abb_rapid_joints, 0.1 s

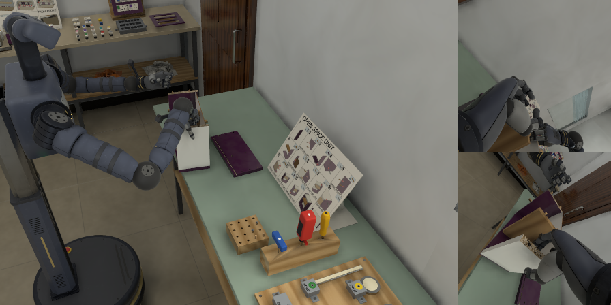R joints 60 37 -55 99 74 -69 -34, 570 -95 1067, 25 -5 -97, 19 98 0, 42, tips 15 18 124, 23 75 125, 6 76 126, -10 41 66, -21 39 59. L joints 13 49 -24 104 -1 22 155, 549 188 1176, 12 -94 33, -99 -14 -5, 11, tips 18 -29 106, 18 -66 108, 6 -43 74, -9 -40 66, -22 -40 59. Torso joints 798. Base. Camera 163 -1445 2086, 31 72 -63, 92 -39 1
T_ROB_R: MoveAbsJ [60.2,36.9,-55.3,98.5,74.4,-68.7,-33.6], vmax, fine, tool0;
T_ROB_R: g_MoveTo 41.9;
T_ROB_R: Set_thumb [15.0,18.4,124.4];
T_ROB_R: Set_index [23.5,74.8,125.2];
T_ROB_R: Set_middle [6.2,75.7,125.6];
T_ROB_R: Set_ring [-9.7,40.5,66.2];
T_ROB_R: Set_little [-20.9,39.3,59.3];
T_ROB_L: MoveAbsJ [12.9,49.4,-23.5,103.7,-1.3,22.2,154.6], vmax, fine, tool0;
T_ROB_L: g_MoveTo 10.9;
T_ROB_L: Set_thumb [17.9,-28.6,106.1];
T_ROB_L: Set_index [17.8,-65.7,107.7];
T_ROB_L: Set_middle [5.8,-43.3,74.0];
T_ROB_L: Set_ring [-9.5,-40.2,65.9];
T_ROB_L: Set_little [-21.6,-39.5,59.2];
Set_torso [797.9];
Set_base [0.0,0.0,0.0];

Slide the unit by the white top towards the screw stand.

T_ROB_R: MoveAbsJ [59.8,36.9,-55.4,98.3,74.1,-68.2,-33.9], vmax, fine, tool0;
T_ROB_R: g_MoveTo 41.6;
T_ROB_R: Set_thumb [15.4,18.5,123.7];
T_ROB_R: Set_index [23.5,75.0,125.2];
T_ROB_R: Set_middle [6.1,75.9,124.8];
T_ROB_R: Set_ring [-9.7,40.6,66.4];
T_ROB_R: Set_little [-21.5,39.3,58.9];
T_ROB_L: g_MoveTo 10.7;
T_ROB_L: Set_thumb [17.8,-28.5,106.1];
T_ROB_L: Set_index [17.9,-65.1,107.5];
T_ROB_L: Set_middle [5.7,-43.4,74.2];
T_ROB_L: Set_ring [-9.5,-40.2,66.0];
T_ROB_L: Set_little [-21.5,-39.5,58.5];
